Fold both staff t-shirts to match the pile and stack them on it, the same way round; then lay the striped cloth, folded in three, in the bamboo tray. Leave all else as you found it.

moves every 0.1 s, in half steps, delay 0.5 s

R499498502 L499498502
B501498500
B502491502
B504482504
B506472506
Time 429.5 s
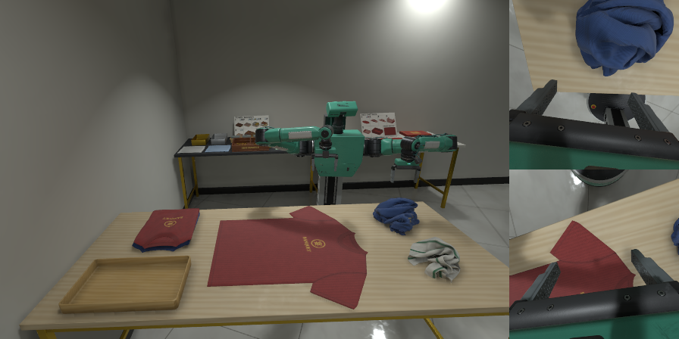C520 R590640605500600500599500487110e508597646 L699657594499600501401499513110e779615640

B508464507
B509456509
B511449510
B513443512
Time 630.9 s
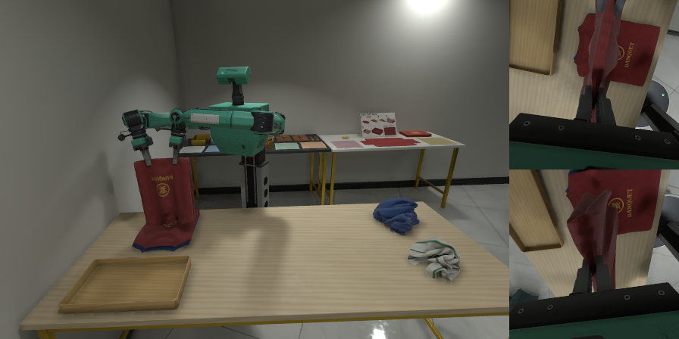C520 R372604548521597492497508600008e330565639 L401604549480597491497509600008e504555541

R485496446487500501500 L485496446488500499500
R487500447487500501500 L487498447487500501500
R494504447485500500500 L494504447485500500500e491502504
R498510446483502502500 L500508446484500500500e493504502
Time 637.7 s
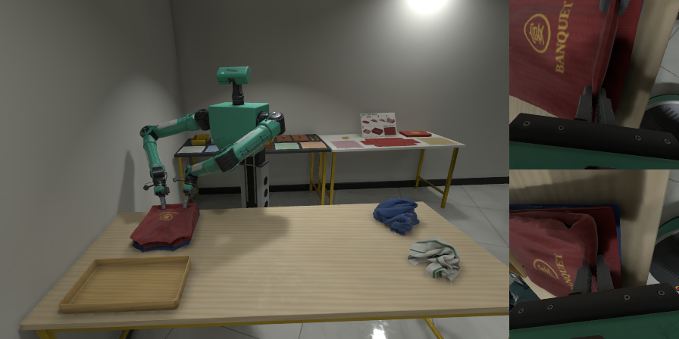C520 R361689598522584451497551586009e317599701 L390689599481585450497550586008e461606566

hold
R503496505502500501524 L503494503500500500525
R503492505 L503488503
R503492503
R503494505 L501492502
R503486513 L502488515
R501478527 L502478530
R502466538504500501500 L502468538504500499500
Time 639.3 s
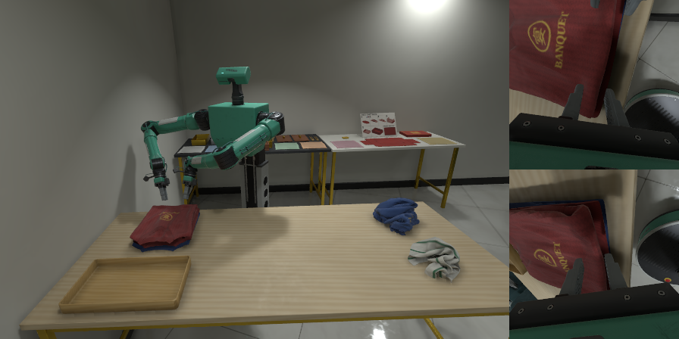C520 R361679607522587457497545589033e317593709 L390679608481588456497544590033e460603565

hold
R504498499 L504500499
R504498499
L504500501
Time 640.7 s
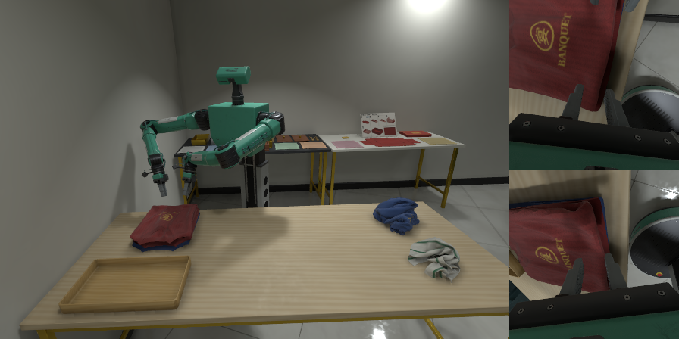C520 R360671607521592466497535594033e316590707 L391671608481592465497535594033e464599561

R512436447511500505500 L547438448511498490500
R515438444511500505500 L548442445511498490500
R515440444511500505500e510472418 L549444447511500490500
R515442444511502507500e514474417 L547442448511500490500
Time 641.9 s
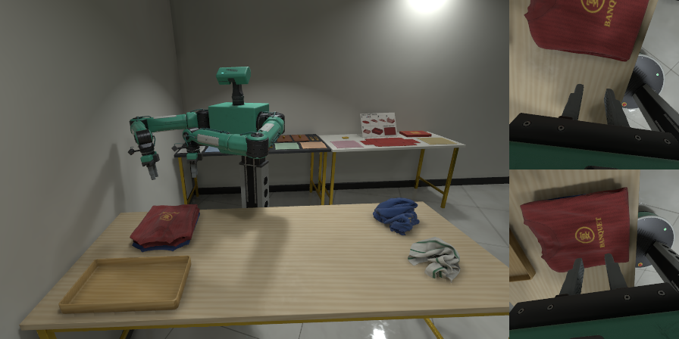C520 R363631577510599498496502600033e319577662 L416631579497600497497503600033e500581539

hold
B500501500
B498505502
B496511505
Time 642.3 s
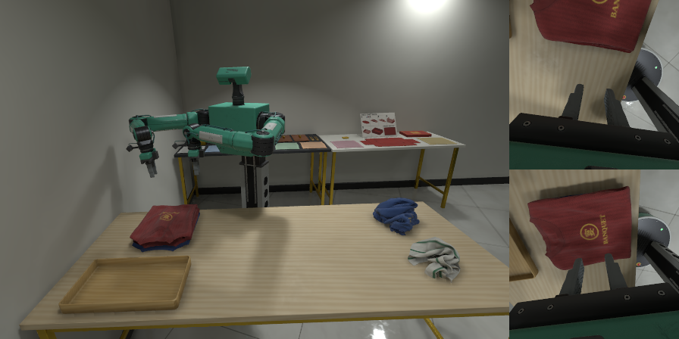C520 R364627572509600501496500600033e321575657 L419626574500600500497500600033e504579538

B493518508
R510494501 B491525511
B488531514
B486536516
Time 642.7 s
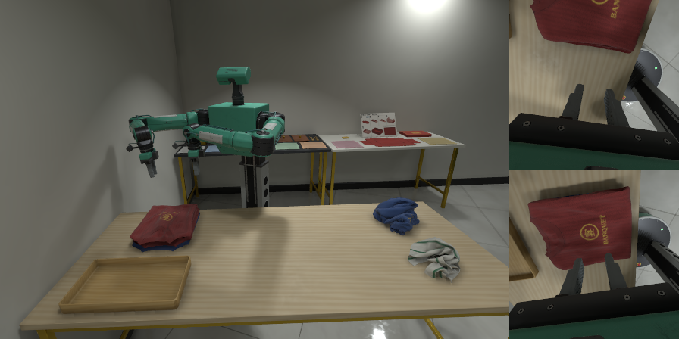C520 R364627572509600500496500600033e321575657 L419627574500600500496500600033e504579538

B484541518
B482547520
B480551523
B479555525
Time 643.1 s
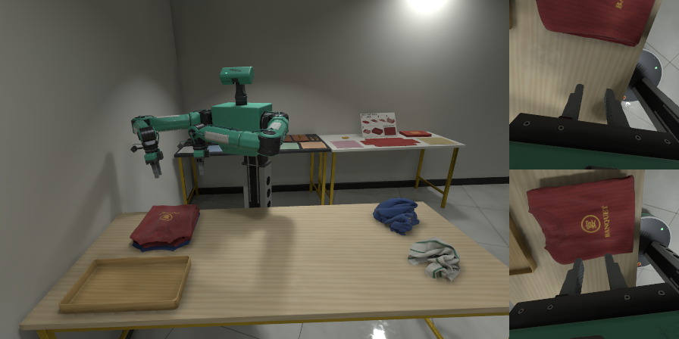C520 R373627569509600501494500600033e328575652 L428627572500600500494500600033e515579538

B477559527
B475562528
B474565529
B473567530
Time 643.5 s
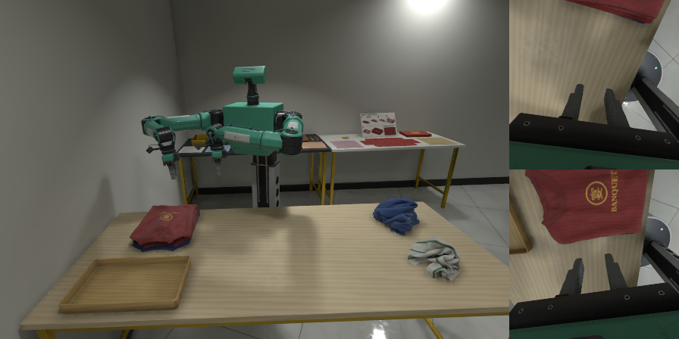C520 R397627562509600501489500599033e348575643 L452627569500600500489500599033e540579539

B473570531
B472570532
B472572532
B471572532
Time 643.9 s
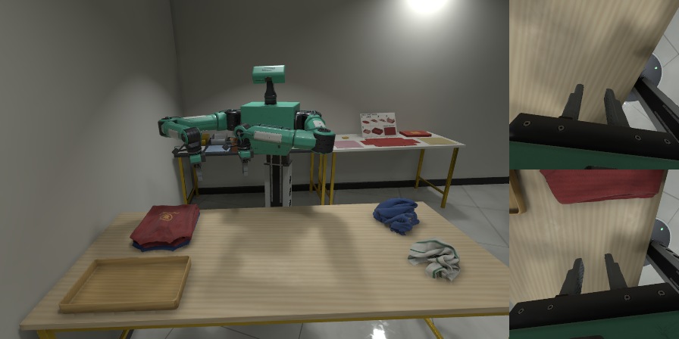C520 R432627554509600502482500598033e377575631 L486627564500600500482500598033e576579542

B472571532
B472570532
B473568531
B473566530
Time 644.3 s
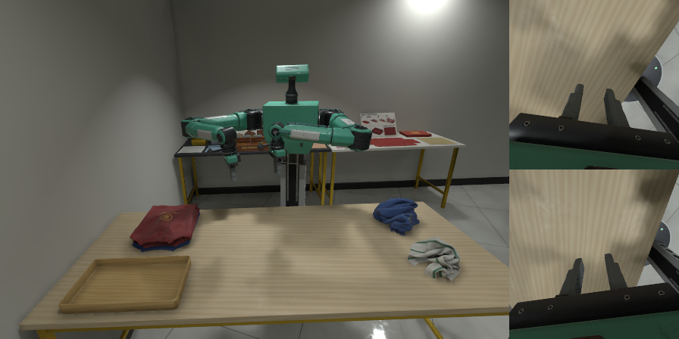C520 R469627549508600502474500597033e412575620 L522627564500600500474500597033e618579549

B475564529
B476561527
B478557525
B479553524
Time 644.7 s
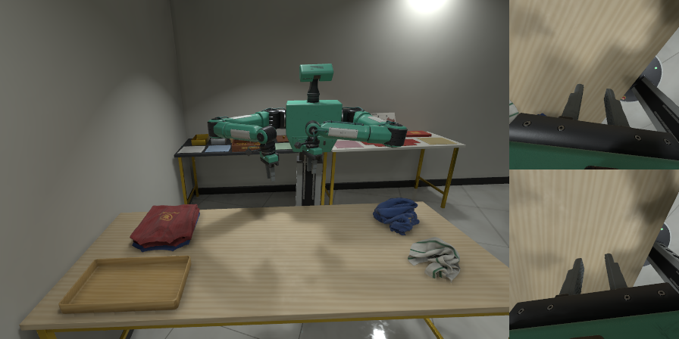C520 R518626547508600503464500593033e449575612 L570627567500600500464500593033e661579560

B481548522
B483544520
B485539517
B488533515
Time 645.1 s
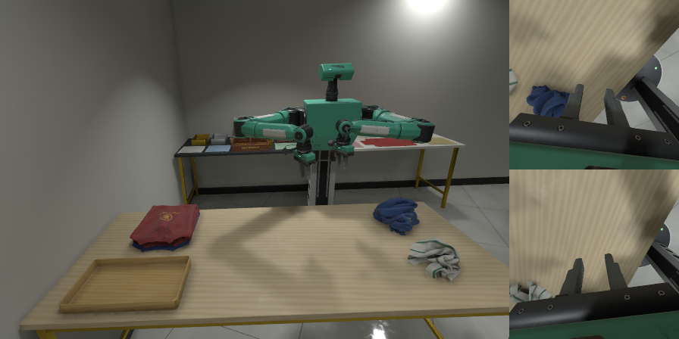C520 R558626549508600504456500590033e484575608 L608627573500600500457500590033e700579574

B490527512
B492521510
B494515507
B497509504
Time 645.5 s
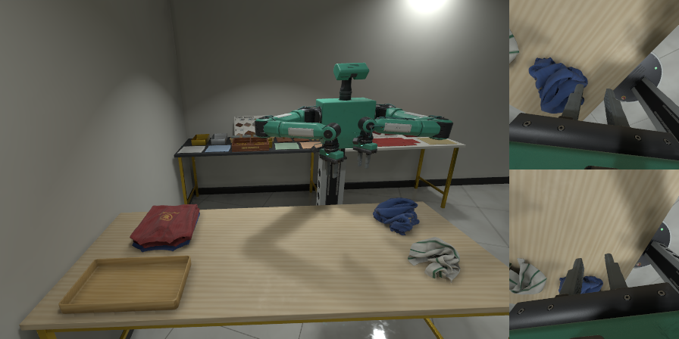C520 R589626552507600504451500587033e511575607 L637627579500600500451500587033e728579586

hold
hold
hold
hold
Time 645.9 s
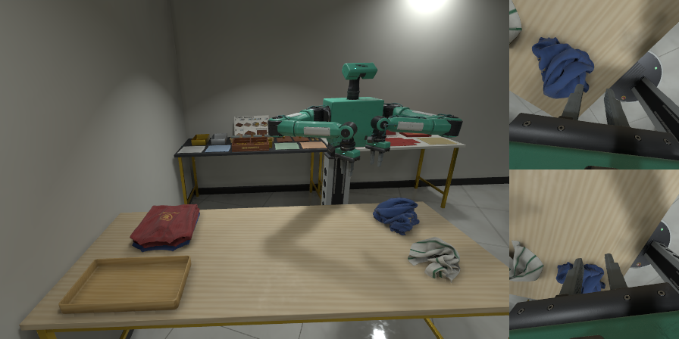C520 R605626555507600505448500585033e526575607 L652627584500600500448500585033e744579594

hold
L503498503
hold
hold
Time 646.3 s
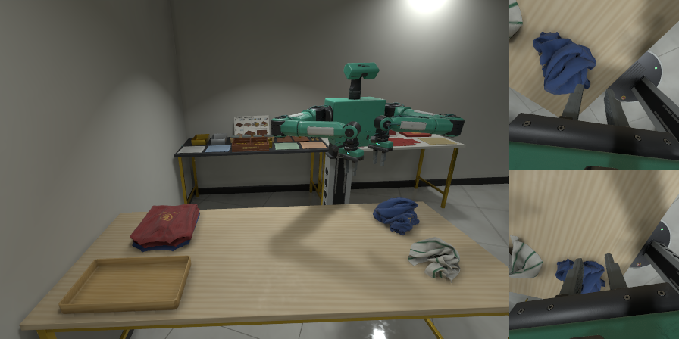C520 R609627555507600505447500585033e529575607 L656627585500600500447500585033e747579596

hold
hold
R525514509499512502540 L539512502500488500540
R548532513499524504540 L576524502500478500540
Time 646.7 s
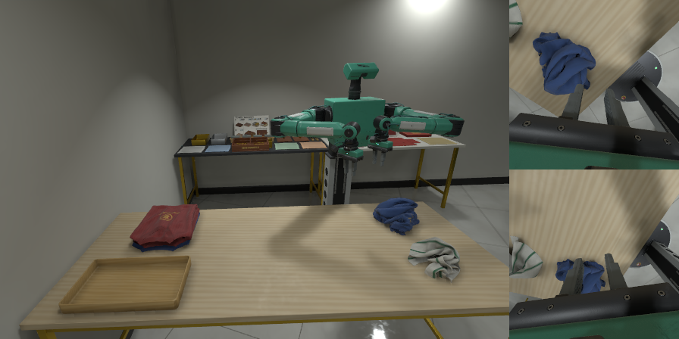C520 R609627556507600505447500585033e529575607 L656627585500600500447500585033e747579596

R564542517498528506540 L599532500499472502540
R566542516498530506540 L599532500499472502540
R560542516498530506531 L593532502500472500525
R556542515499530504500 L589530501500472500500
R555542517499530504500 L589532501500470500500e575512551
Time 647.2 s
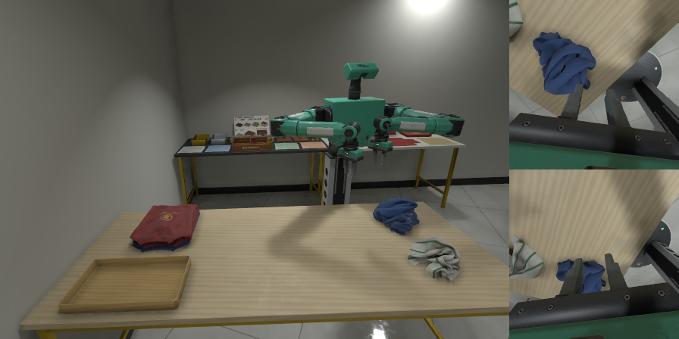C520 R610628556507600504450500586041e530575606 L658627585500600500445500583045e749579597

R558542516499530504500 L591532500500470500500
R558540516497528505500 L593532500500472500500
R554540515497526505500 L587530501500474500500
R534524511499518502500 L555518502500484500500
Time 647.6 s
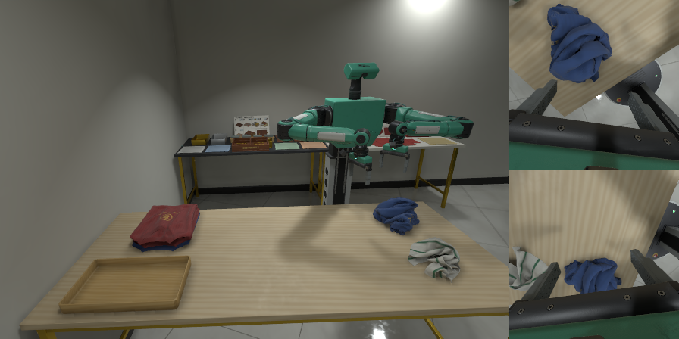C520 R623637559504600502469499595109e538579600 L678635584499600500429500571110e767584605

R513508506
L498498501
hold
hold
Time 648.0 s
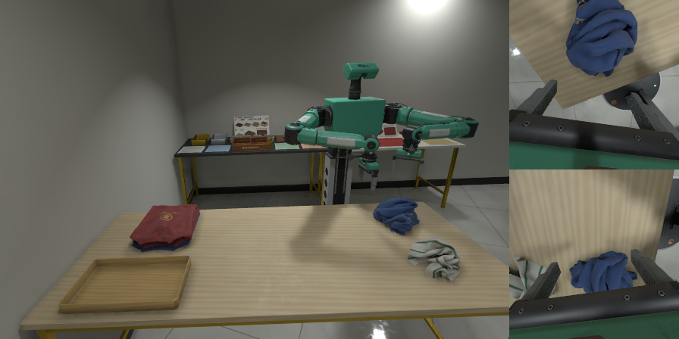C520 R633644561501600501487499599109e548583595 L694641584500600500417500556110e783587617

hold
R499496502 L499498504
R497496503 L497498503
hold
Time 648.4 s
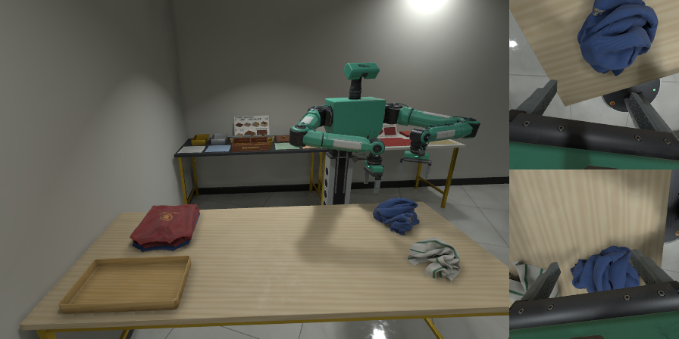C520 R640649563500600500498500600109e552585593 L704644584499600500412500548110e788588622

L498498501
hold
hold
R510504494500484500467 L512494509
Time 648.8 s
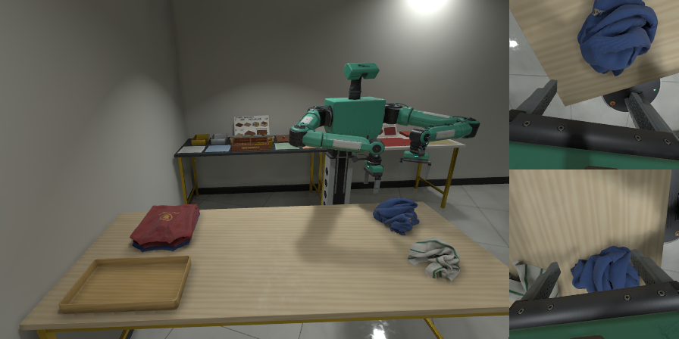C520 R639649563500600500498500600109e552585593 L704644584500600500412500548110e788588622

R520512487500470500500 L527490516
R527514483500462500500 L534490520
R527514484498462499500 L536492520
R525514484498462499500 L534492520
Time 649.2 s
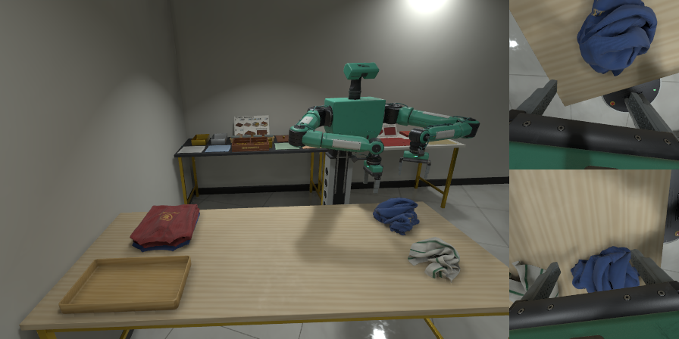C520 R639649563500600500498500600109e551585593 L703644584500600500412500548110e788588622

R525514484500464500500e537502487 L532490519
R525512484500464500500 L532490519
R525512484498462499500 L533490517
R525514484498462499500 L533490517
